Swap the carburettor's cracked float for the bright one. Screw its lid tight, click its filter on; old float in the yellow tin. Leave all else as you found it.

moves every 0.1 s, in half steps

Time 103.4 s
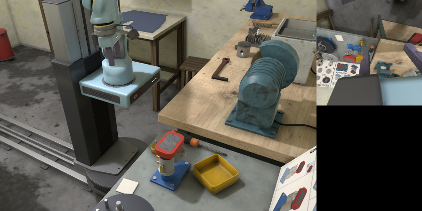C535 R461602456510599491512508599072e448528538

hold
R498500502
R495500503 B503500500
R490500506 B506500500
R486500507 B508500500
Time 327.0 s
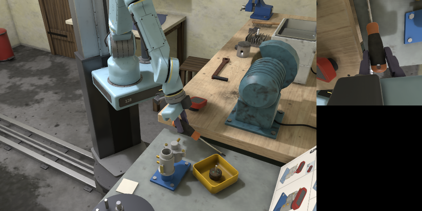C535 R520651440532593483452500412032e472539486

R481564510511500517500
R488552508508500512500
R493540505506500510500
R495526503
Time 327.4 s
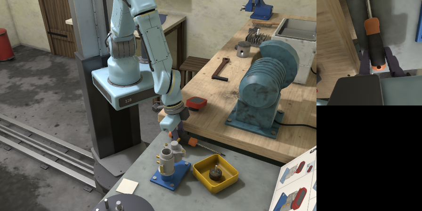C535 R517663441524596488452501412032e477544481

R498516502
R498508500501500504500
hold
hold
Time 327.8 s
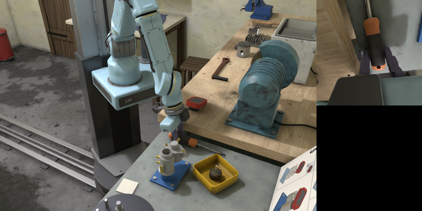C535 R517664441523596487452500412031e479545481

R500506500503500503515
R500504502
R502504502
R501504504
hold
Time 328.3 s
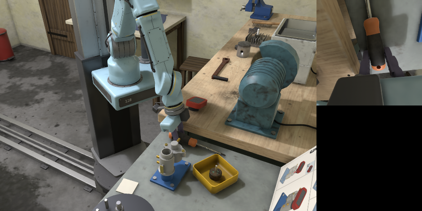C535 R517664441523597487452500412031e479545481

R501504504
R502502502502500500500
hold
hold
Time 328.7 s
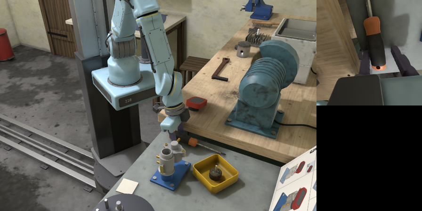C535 R517664442522597488452501412046e479545481

hold
hold
R500480500
R500456500
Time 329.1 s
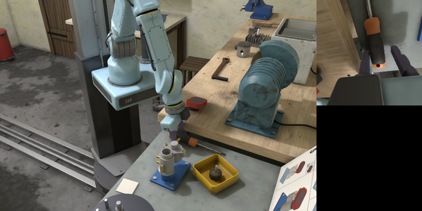C535 R517661442522597488452501412046e479544482

R503424503500506500500
R508404508502516500500
R520420521504536501500
R530448531504554499526
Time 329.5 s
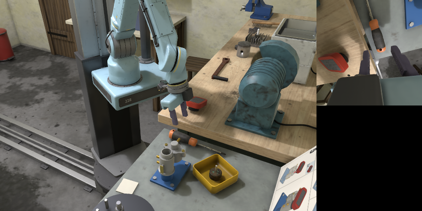C535 R520644445520597486435502424046e480534496

R537468537504562499500
R534482539504564501500
R533492536504562501500
R533494536502560502500
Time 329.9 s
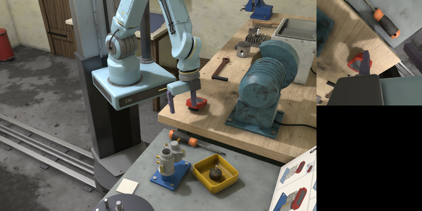C535 R527640454512597481407504463072e492531510

R531494536502560502500
R531496536500558502500
R529498535497560503500
R530500538495562503500
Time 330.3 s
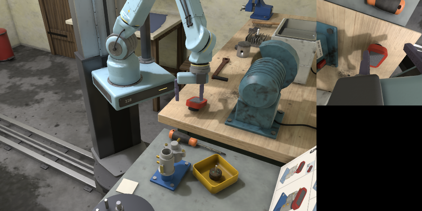C535 R533639461501597477400502502072e504533523

R533500536493560505500
R533500536493562505500
R526502531493550503500
R516502520493534503500
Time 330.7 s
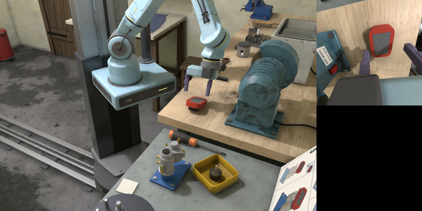C535 R540639469487596474412501547072e516538536

R506502510498518502500
R503502503
R500500498500500500500
hold
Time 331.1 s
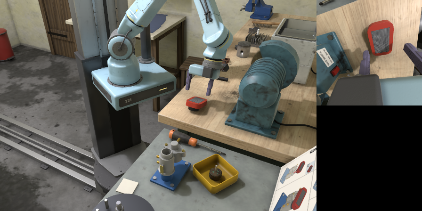C535 R540639469485596474414500552072e519539538

hold
R495508493
R492520482500498500500
R491534475
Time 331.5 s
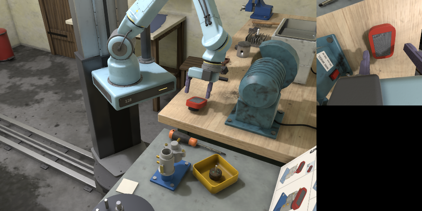C535 R540642468485596474414500551072e520540537

R491546477500498500500
R491542488
R489530495
R492514500
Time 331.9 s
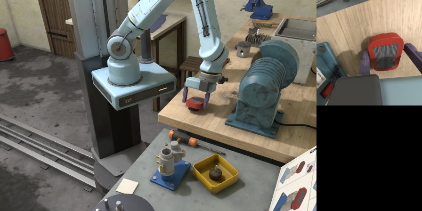C535 R538650465485596474414500550072e523544531

hold
R500500500
R500500500500500500460
R500500500500500500460
R500500500500500500460
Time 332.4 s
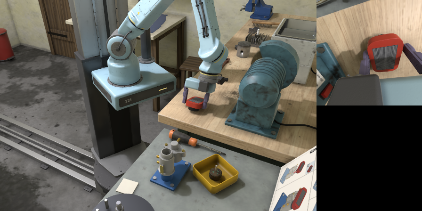C535 R537651465486596474414500550065e523544531

R500500500500500500460
R500500500500500500490
R500500500500500500490
R500500500500500500490
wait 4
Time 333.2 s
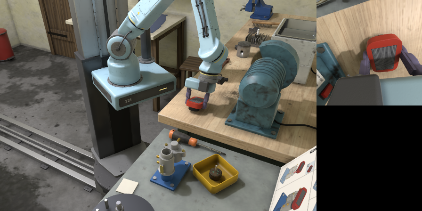C535 R537651465486596474414500550057e523544531

R500482500
R499460496
R494432482502500498500
R488422464504500499500
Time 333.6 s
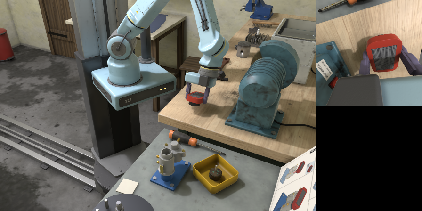C535 R537642463486596475413501550057e519540532

R474442435507500497500
R466474408510498494500
R459490392510498494500
R458494394510500494500
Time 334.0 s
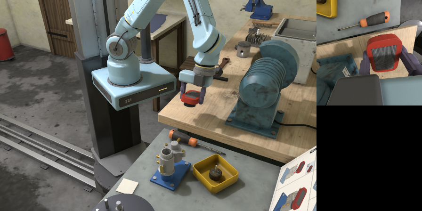C535 R531634448489597480413500549057e512539518

R460496397512500492500
R460496397512498492500
R460498397510498494500
R460500397510500494500
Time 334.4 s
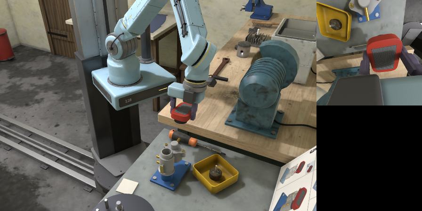C535 R521633422494599489413500549057e507546498

R461500399510500492500
R461500401510498492500
R466502414507498495500
R474504435505500497500
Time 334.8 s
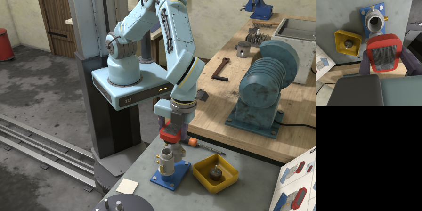C535 R513633400499600497412500548057e501558479

R485502458503500497500
R490500473503500497500
R495500487
hold
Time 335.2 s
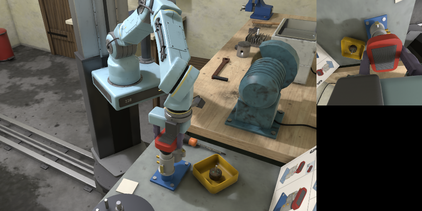C535 R511633394501600499412501548057e498563472

hold
hold
R500508500
R500518500
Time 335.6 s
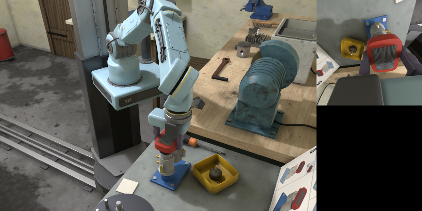C535 R511634394501600499412501548057e498563472

R500520500
R500514500
hold
hold
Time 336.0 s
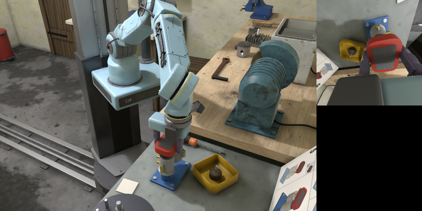C535 R511637394501600499412501548057e498564472

hold
R500504500
R500512500
R500514500
R500514500
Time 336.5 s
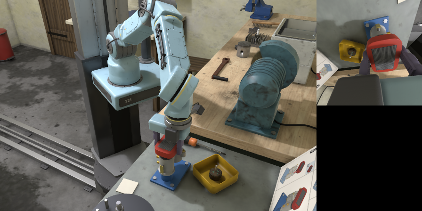C535 R511639394500600499412501548057e498565471

R500516500
R500520500
R500524500
R500526500
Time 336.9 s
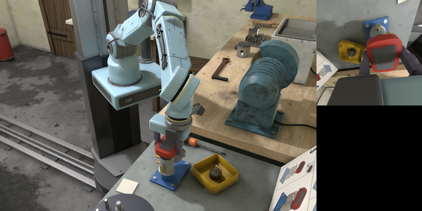C535 R511639394500600499412500548057e499565471

hold
hold
R500516500
R500508500
R500502500
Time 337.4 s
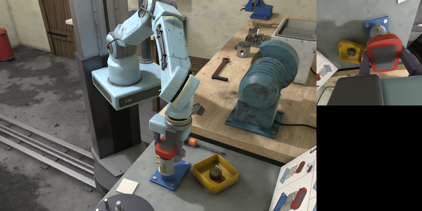C535 R511639394500600499412500548057e499565471

R500496500
hold
hold
R500498500
R500500500500500500515
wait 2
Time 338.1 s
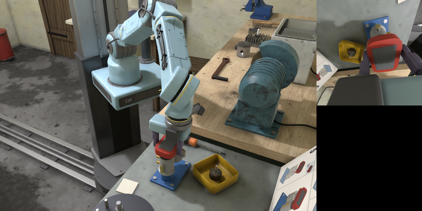C535 R511639394500600499412500548067e499565471

hold
hold
R502502500
R504502499
hold
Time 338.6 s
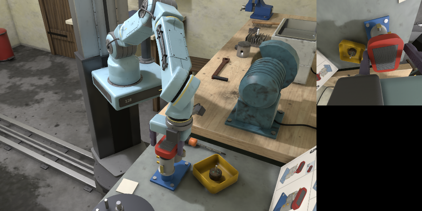C535 R511639393500600499412500548072e499566471

hold
hold
R500484500
R500464500
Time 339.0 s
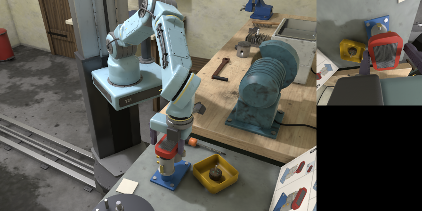C535 R511638393500600499412500548072e499565471

R500436510498500498500
R503418523495500497500
R505416548487500495500
R509428570483500492500e499408594
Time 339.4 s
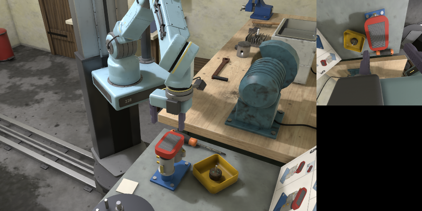C535 R512620401504600492412507548072e497553480

R511436578483500492500
R509440576483500492500
R508450563485500493500
R505460552487500495500
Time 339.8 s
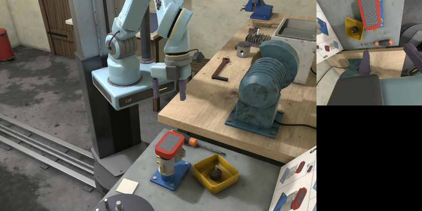C535 R514608416510598480413518546072e494536501

R505474534493500496500
R503484521496500499500
R500494508498500500500
R502498502
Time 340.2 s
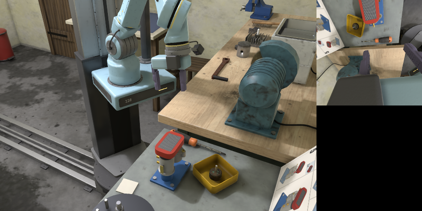C535 R514605421511597477414521546072e491532508

hold
hold
hold
hold
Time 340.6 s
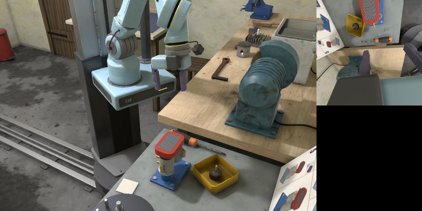C535 R514605420511597477413521546072e491532508

hold
hold
hold
hold
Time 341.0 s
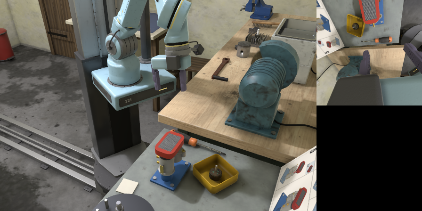C535 R514605420511597477413521546072e491532508

done
